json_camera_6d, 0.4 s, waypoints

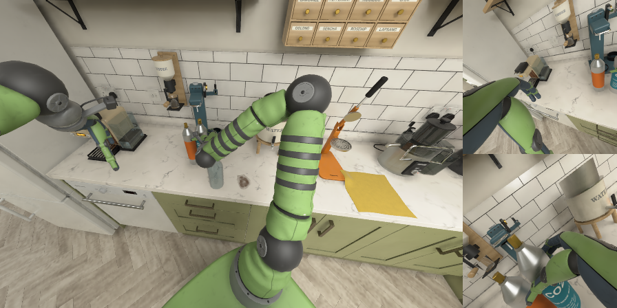R -165 -91 790, -63 -18 75, 72 -49 49, 64, tips 14 3 147, 23 81 144, 5 84 144. L -359 -3 462, 0 72 70, 60 56 -57, 118, tips 15 27 141, 23 -110 144, 6 -110 144. Camera 1639, 0 -72 -70
{"right": {"position": [-0.165, -0.091, 0.790], "rotation": [-0.281, -0.855, -0.436, 0.720, -0.488, 0.493], "gripper": 0.064, "thumb": [0.014, 0.003, 0.147], "index": [0.023, 0.081, 0.144], "middle": [0.005, 0.084, 0.144]}, "left": {"position": [-0.359, -0.003, 0.462], "rotation": [0.799, -0.418, 0.432, 0.601, 0.557, -0.573], "gripper": 0.118, "thumb": [0.015, 0.027, 0.141], "index": [0.023, -0.110, 0.144], "middle": [0.006, -0.110, 0.144]}}

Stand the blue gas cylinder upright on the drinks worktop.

{"right": {"position": [-0.261, -0.038, 0.759], "rotation": [-0.267, -0.870, -0.414, 0.778, -0.448, 0.440], "gripper": 0.049, "thumb": [0.018, 0.028, 0.149], "index": [0.021, 0.060, 0.140], "middle": [0.006, 0.070, 0.141]}, "left": {"position": [-0.360, -0.003, 0.462], "rotation": [0.799, -0.419, 0.431, 0.601, 0.558, -0.572], "gripper": 0.118, "thumb": [0.015, 0.027, 0.141], "index": [0.023, -0.110, 0.144], "middle": [0.006, -0.110, 0.144]}}
